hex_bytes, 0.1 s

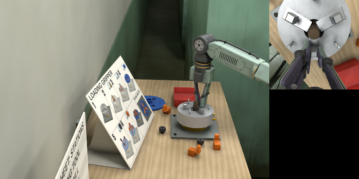R 270 689 1446, 0 100 -1, -82 1 57, 13. Base. Camera 1656, 0 40 92, 100 0 0

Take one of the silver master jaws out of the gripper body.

8007FF79A800800800EFF800800800
